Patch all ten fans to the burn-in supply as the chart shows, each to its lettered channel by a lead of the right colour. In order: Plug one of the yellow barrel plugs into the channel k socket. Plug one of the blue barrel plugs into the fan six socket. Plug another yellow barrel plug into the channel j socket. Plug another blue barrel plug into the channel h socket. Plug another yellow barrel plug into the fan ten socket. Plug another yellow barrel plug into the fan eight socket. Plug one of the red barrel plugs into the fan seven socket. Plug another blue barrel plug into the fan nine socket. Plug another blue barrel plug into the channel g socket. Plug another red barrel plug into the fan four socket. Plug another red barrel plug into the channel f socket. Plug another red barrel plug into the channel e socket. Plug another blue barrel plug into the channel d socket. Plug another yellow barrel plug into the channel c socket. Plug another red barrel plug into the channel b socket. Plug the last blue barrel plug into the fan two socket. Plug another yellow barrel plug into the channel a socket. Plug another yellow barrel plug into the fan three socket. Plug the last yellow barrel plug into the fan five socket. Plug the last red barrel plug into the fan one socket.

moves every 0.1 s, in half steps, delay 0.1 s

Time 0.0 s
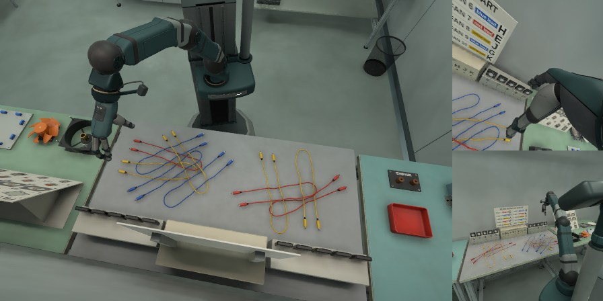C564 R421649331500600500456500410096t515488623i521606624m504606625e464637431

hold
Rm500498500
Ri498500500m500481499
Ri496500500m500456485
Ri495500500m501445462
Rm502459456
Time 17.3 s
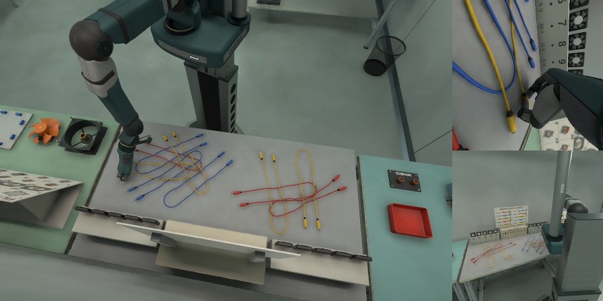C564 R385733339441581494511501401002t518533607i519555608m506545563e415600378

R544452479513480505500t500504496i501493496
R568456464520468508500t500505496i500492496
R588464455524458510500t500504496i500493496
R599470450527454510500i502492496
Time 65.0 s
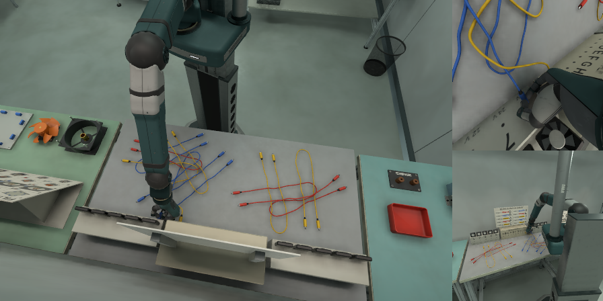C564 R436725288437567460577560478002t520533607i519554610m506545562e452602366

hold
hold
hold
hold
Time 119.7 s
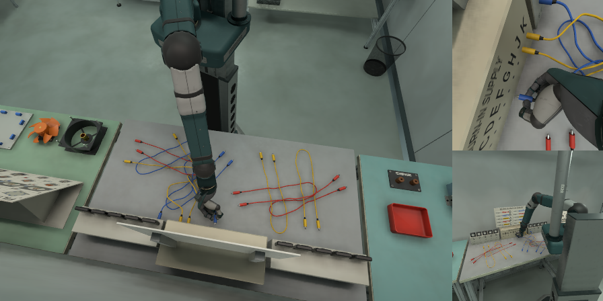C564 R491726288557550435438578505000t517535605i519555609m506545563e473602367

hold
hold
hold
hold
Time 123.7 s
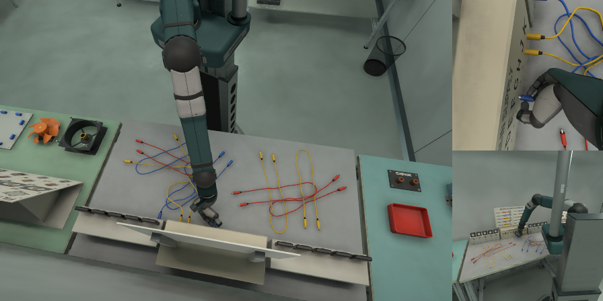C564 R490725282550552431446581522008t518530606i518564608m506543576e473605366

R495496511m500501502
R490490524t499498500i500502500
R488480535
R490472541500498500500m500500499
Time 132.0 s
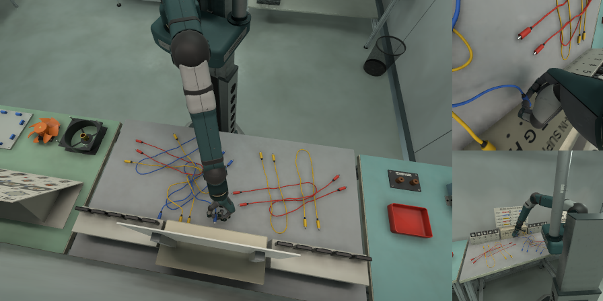C564 R488725288450570448585551488002t518534607i518556609m506545563e478602368

hold
hold
R501488509500498500500
R503474518
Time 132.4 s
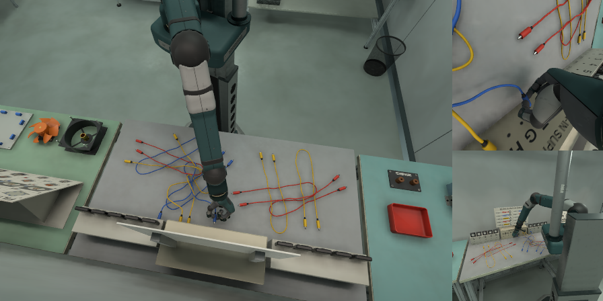C564 R488725289450570448585552488002t518534607i518556609m506545563e478600368

R496460530502500499500
R482454537504504499500
R449468531510510500500
R423492520513518501500
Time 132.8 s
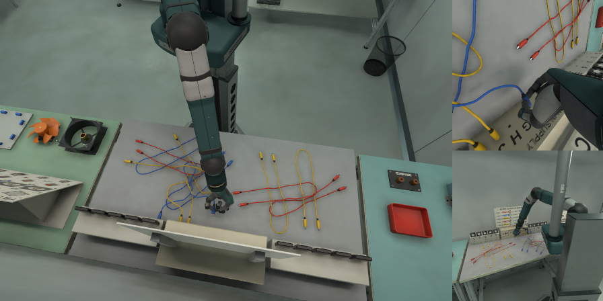C564 R486717295450571450585552487002t518534607i518556609m506545563e478591370

R433518496510516500500
R458534476504510499500
R478534469503506500500
R490526473
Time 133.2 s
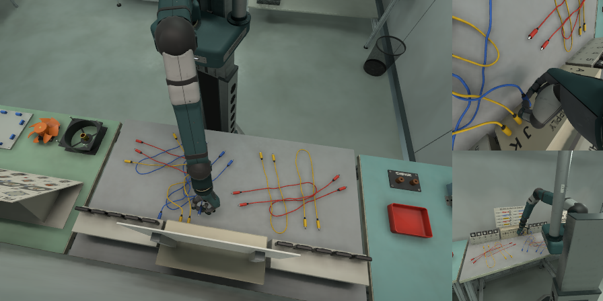C564 R474721294445573460583553482002t518534607i518556609m506545563e471593368

R493516480
R496510488
hold
R502502499
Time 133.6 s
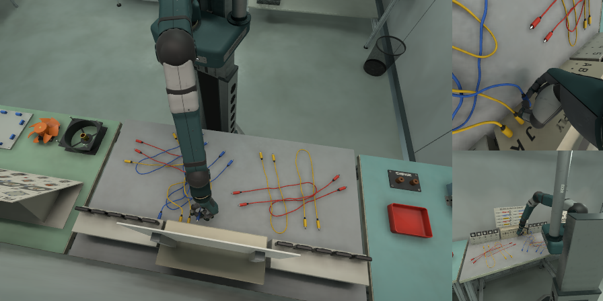C564 R472725290445573461583553482002t518534607i518556609m506545563e470600367

hold
hold
hold
R498500494501496502500
R495500486503492505500
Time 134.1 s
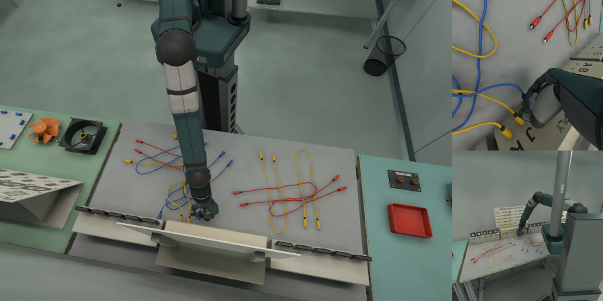C564 R473725289445573460583553483002t518534607i518556609m506545563e470601366

R496502483503492505500
R497500485
R498500487501498502500
R498500487
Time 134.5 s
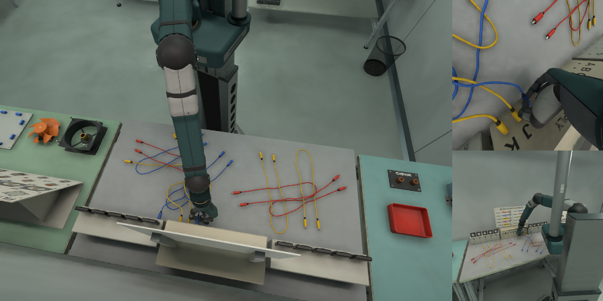C564 R472725286445573459582556488002t518534607i518555609m506545563e470604366

R498498487
R498496487
hold
hold
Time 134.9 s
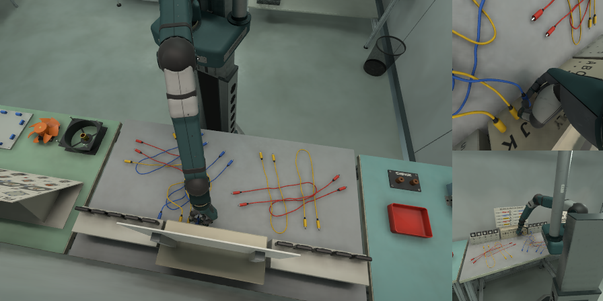C564 R472725284445573459582556488001t519534607i519555609m506545563e470605366

hold
R498498494
hold
hold
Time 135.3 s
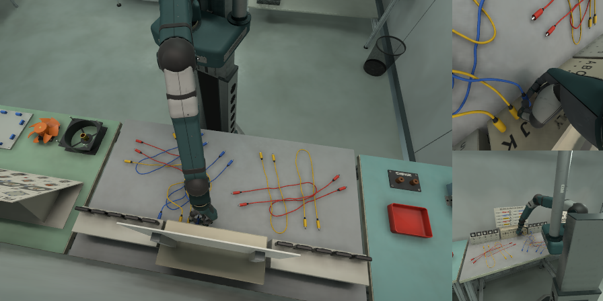C564 R472725284444573459582556488001t519534607i519555608m506545563e470605366

R497496490500500500500
R497496485501498502500
R496496483501496502500t499513492
R495496482501496502500
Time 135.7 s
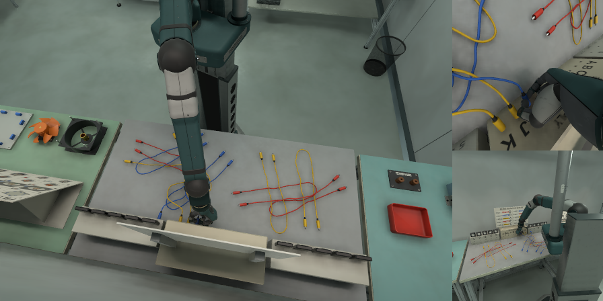C564 R471725284444573460582557490001t520534606i519555608m506545563e470606366

R495494482501498502500
R496494483501498502500
hold
Rt497512493
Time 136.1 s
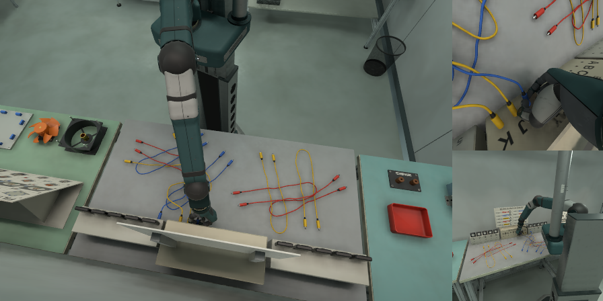C564 R471725283444573460581558493001t520534606i519555608m506545563e469608365

Rt499513492i503485490
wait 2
R498496494
R499496498
R500496503
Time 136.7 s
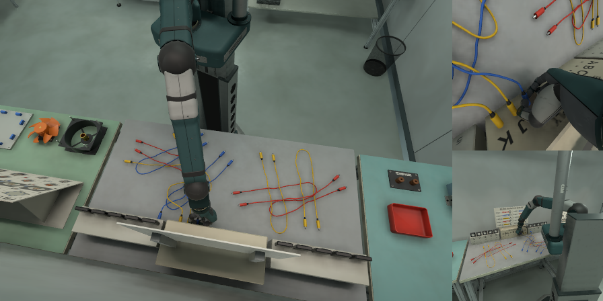C564 R471725283445573459581558492001t521534606i519556608m506545563e469607365

R500496507
R500496507500500500500
Rt500510496i502488493
Rt501503498i501496497
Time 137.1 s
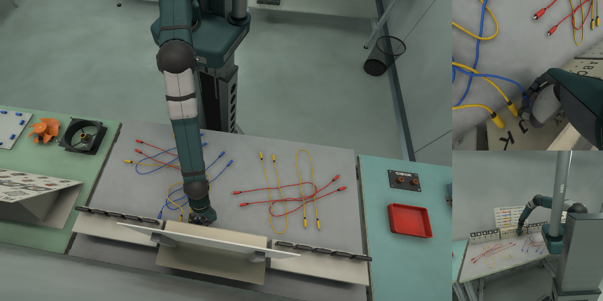C564 R471725283445573459581558492001t518534606i518556609m506545563e469606366

Rt501499500i500501500
Rt501496500i500503499
Rt501494500i500505499
Rt500493502i500508499m500499505
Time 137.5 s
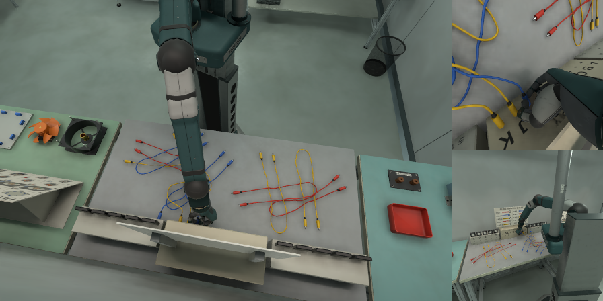C564 R471725284445573459581558492005t519532606i518558609m506545563e469606366

Rt499499500i500506499m500498507
Rt498502500i499502500m500498508
Rm500500506
Rm500501504
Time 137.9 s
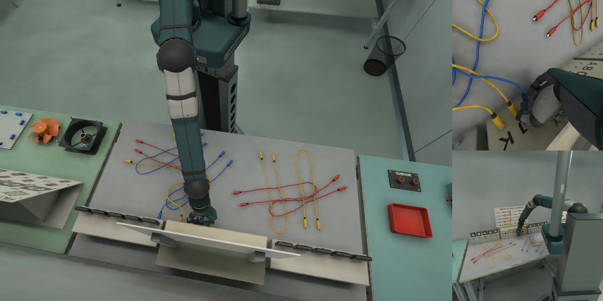C564 R471724284445573459581558492008t518530607i518564608m506542571e470606366

Rm500501503
hold
hold
R507490510500498500500
R515480521t499495500i499504499
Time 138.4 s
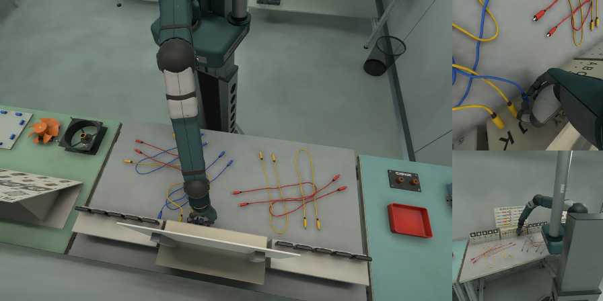C564 R471724284445573459581558493008t518531607i518564608m506543574e470604366

R519470531500496500500
R515464538
R488462552498506497500t500499500i500501500
R457466564494518495500
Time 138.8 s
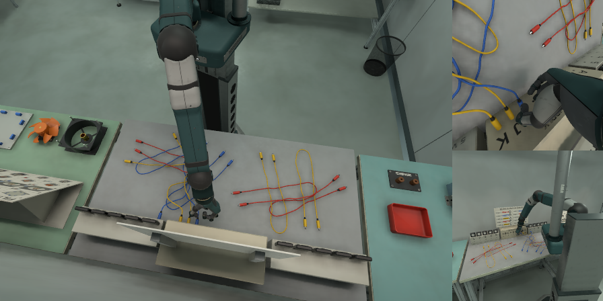C564 R475718291446572458582557494015t517526607i517568607m506543574e471592368

R425476570490530490500
R403488571488540489500
R393496571486544488500
R392500572486544488500
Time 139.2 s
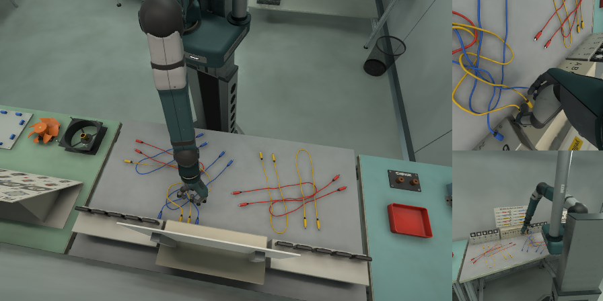C564 R458713307442573465581550469014t517526607i517568608m506543574e461579372

R392504572484546487500
R390508573484548487500
R387512572484548487500
R389516571483548490500
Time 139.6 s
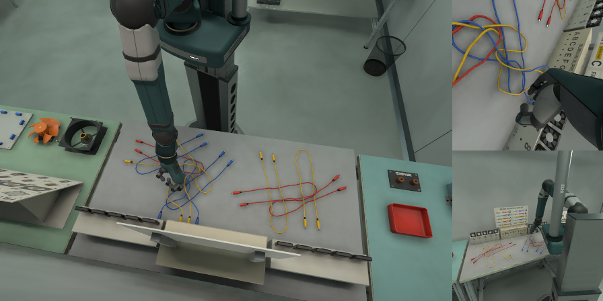C564 R435714323439576478568536437014t517526607i517568608m506543574e447577374

R390522573483548490500
R390526573481548491500
R392528572480548492500
R396530568480548492500
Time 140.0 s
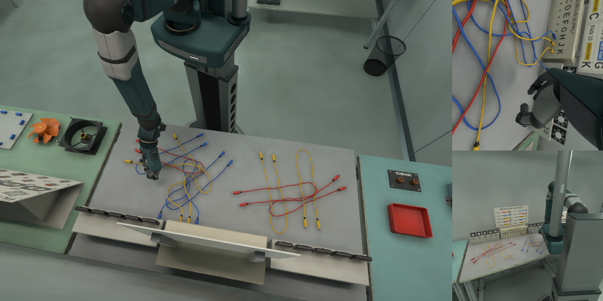C564 R412719339440579489543521412014t517526607i517568608m506543574e430583376

R409530559483542493500
R425526550487534495500
R443520538489524498500
R456516528492518499500
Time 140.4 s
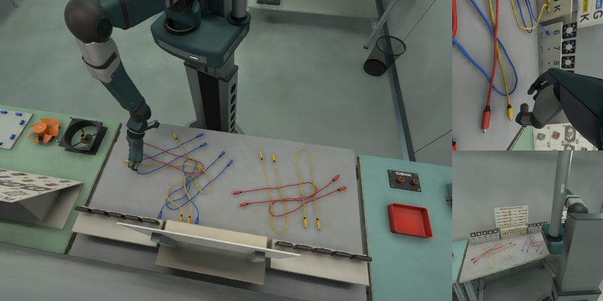C564 R395725350442581497516507402014t517526607i517568608m506543574e416590380

R471512521494512499500
R482506513497508500500
R490502507
hold
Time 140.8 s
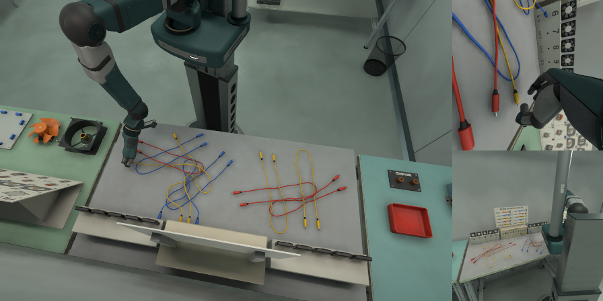C564 R390727354443582498508504400014t517526607i517568608m506543574e413593381

hold
hold
hold
R499512491
R498526484
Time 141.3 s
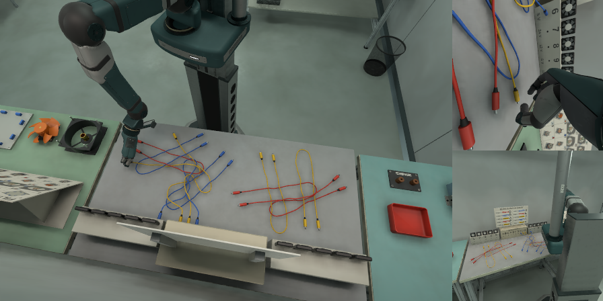C564 R389728354442582498508504400014t517526607i517568608m506543574e413593381

R500534486500500500500
R500534490500500500500
R499526496
R500516497500500500500
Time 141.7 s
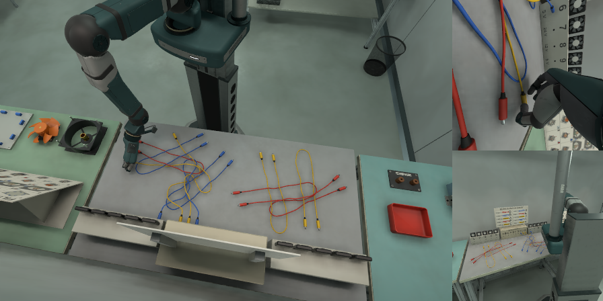C564 R389735351443582498508503400014t517526607i517568608m506543574e412600380

R502508499
hold
Rt501505500i501496501
hold
Ri500496501
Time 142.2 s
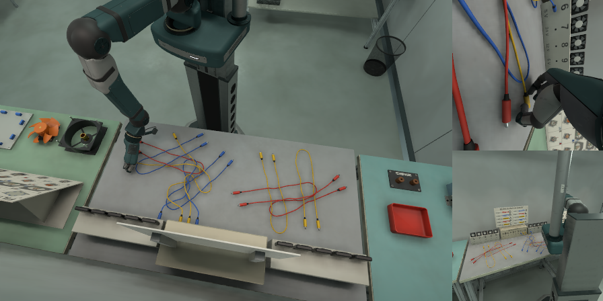C564 R389736351443582498508503400011t517528607i518566607m506543574e413601379

Rt500502500i500495501
Rt500502500
Ri501495500
Rt500502500i501495500
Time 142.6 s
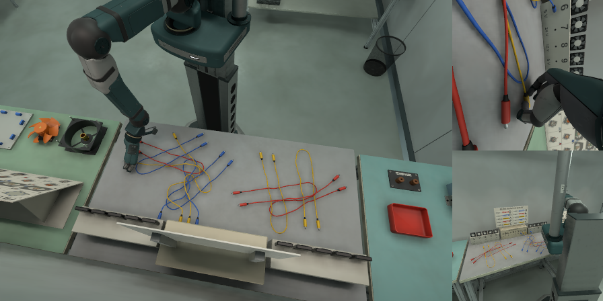C564 R389736351443582498509503400005t518532607i518561608m506543574e413601379

Rt500503500i501495500
Rt500503500i500496501
Rt500500499i500499500
Rt500502498i500498499m500500498
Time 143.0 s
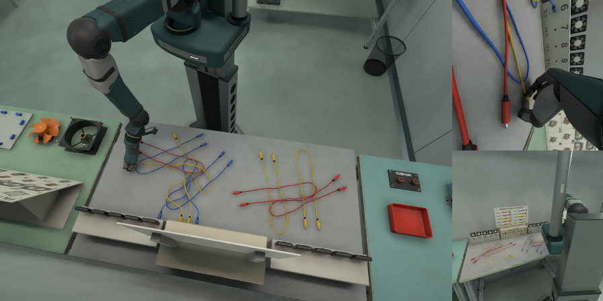C564 R389736351443582498509503400002t517534607i518557608m506543574e413601379

Rt501504497i501496497m500500497
Rm500500497
Rt501505498i501495499m500500497
Ri501495499m500500497
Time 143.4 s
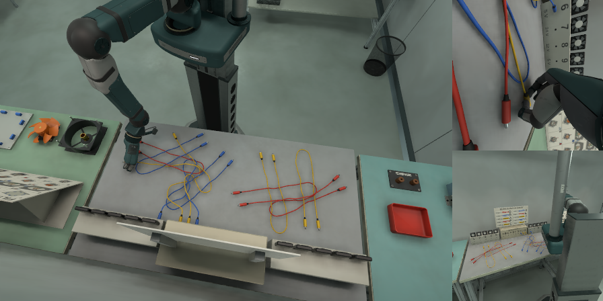C564 R389736351443582498509503400001t518534606i519557607m506544571e413601379

Rm500500497
Rt501506497i501495498m500500497
Rt501508496i501493497m500500497
Rt502512494i502489495m500500497
R500502503t502515492i503487493m500500497
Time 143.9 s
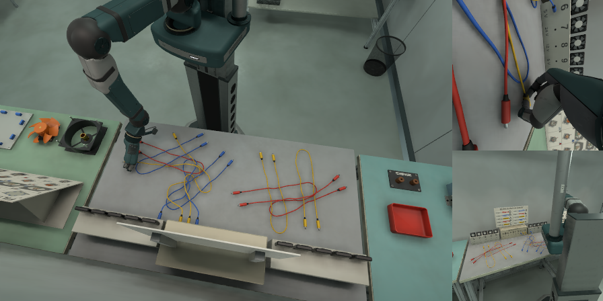C564 R389736351443582498508503400001t518534606i519557607m506544567e413601379

R500488503m500501498
R495472496t502516491i502486492m500501498
R481456477500498503500t501512493i502490494
R467452453499496506500t500508496i501494497m500501498
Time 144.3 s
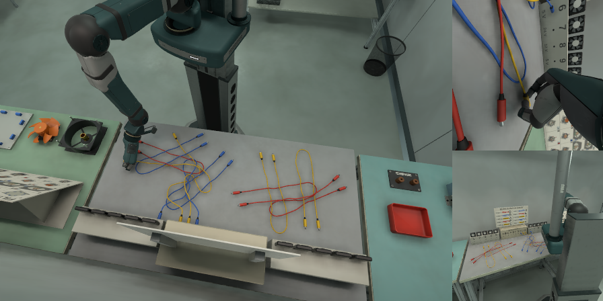C564 R389733351443582498509503400002t518534607i518556608m506544564e413598380

R449462428500494507500
R438476412500494510500
R434486402499494508500t501509495i502493496
R436492403500494510500t501510494i502491495m500500501
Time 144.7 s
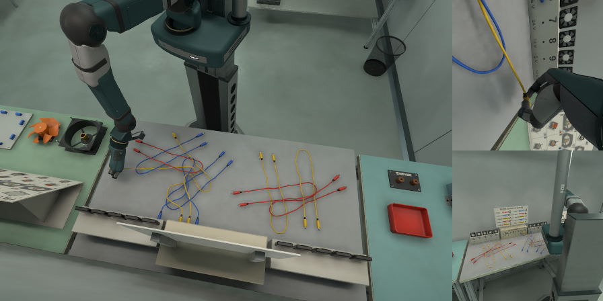C564 R376725334438578495513504401002t518534607i519556608m506545562e413594381

R445498412504488512500t502512494i502490495
R457504422512482514500t502513493i502489493
R487504450527470518500t502515492i502487492
R514500475539458521500t502515491i500486491
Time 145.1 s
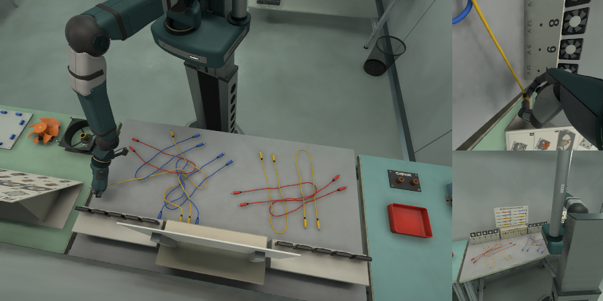C564 R365724316431573493523512403001t518535606i523556608m506545563e413601379

R527496486544452520500
R527496490545448519500
R526498492545444519500
R524498493546442517500
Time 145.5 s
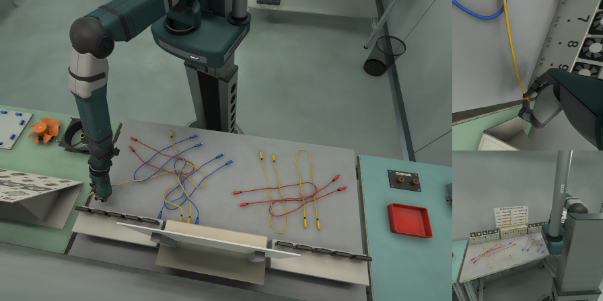C564 R369724313424565490547543423002t517534607i519556608m506545563e416599377

R521496492542442514500
R521496492538444512500
R520496493533452509500
R514498492527460503500
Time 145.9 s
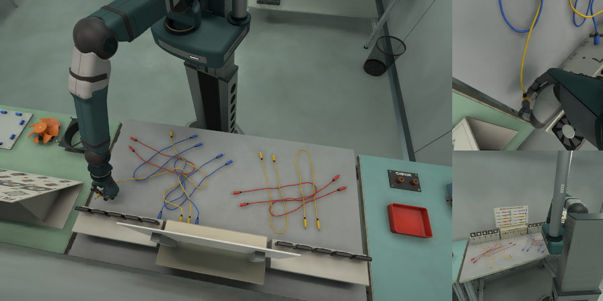C564 R375723311425561474566569471002t517534607i519556608m506545563e420599376

R506506488518472502500
R502512482511480502500t503512494i502489493
R499514481506490501500t502507497i501493496m500500499
R498510484
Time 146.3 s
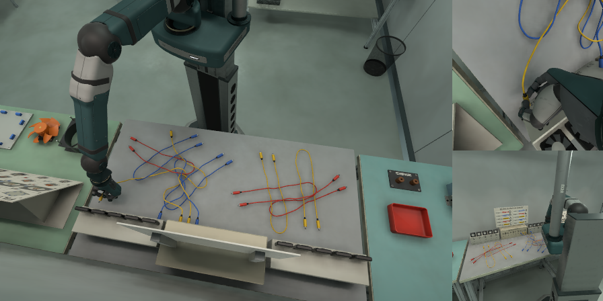C564 R376724308429563468568573493002t518534607i520556608m506545563e420602375

R500506493500500500500
Rt501508496
hold
hold
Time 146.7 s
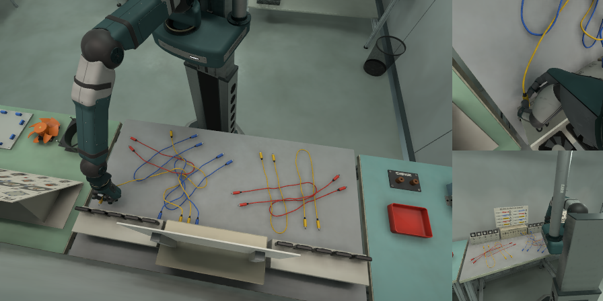C564 R376725306430564468569573494002t519534607i519556608m506545562e421605374

hold
R500498497498494504500
R501498494494486509500
R503498493493482510500
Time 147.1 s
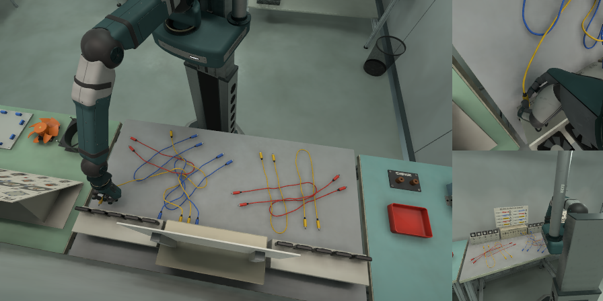C564 R376725305430561463567575496002t519534607i519556608m506545562e421604374

R501498492492482513500
R501498492492482513500
R501498492493486510500
R500500490496492505500
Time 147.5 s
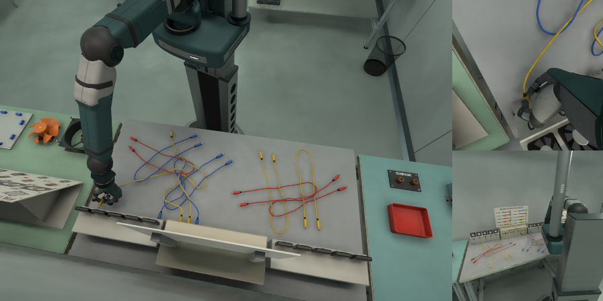C564 R377725303430552451560580500002t519534607i519556608m506545562e421603374

R497500490500496503500
R497500490
R498498487
R498498487
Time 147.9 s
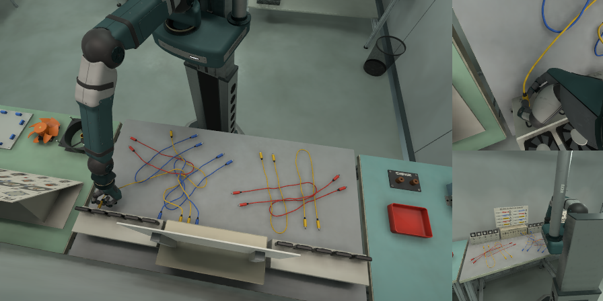C564 R377724301431552450559580500002t519534607i519556608m506545562e422605374

R498498487t499509495i501492495m500500501
Rt499511494i501491494
Rt499512494i502489494
Rt500514493i503488493
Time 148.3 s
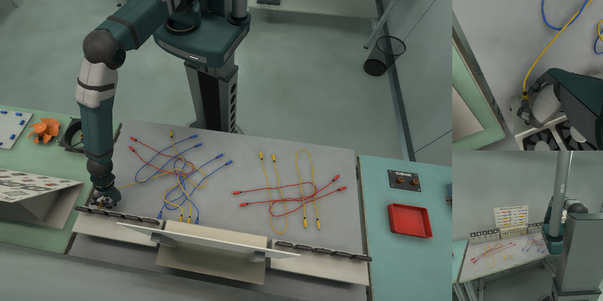C564 R377724300431552449560580501002t520534607i519556608m506545563e422605374

Rt500515492i503487492
Rt500516491i503486491
hold
R497500495
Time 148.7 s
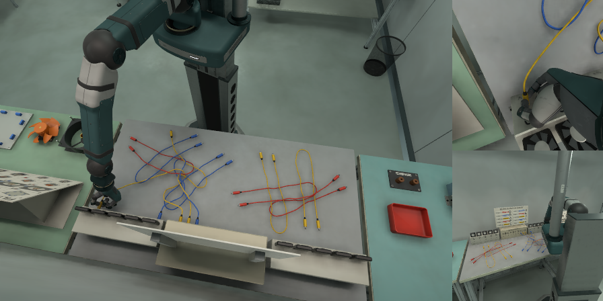C564 R377724299431552449560580500002t520534607i519556608m506545563e422605374

R497500492498498501500
R496500488500496503500
R494500485500494503500
R493500483500494503500
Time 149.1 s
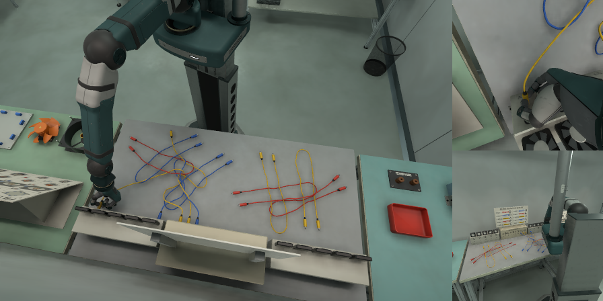C564 R376724299431550448558581502002t521534607i519556607m506545563e422606373

R493498483500496503500
R494498485500496503500
hold
Rt498515492
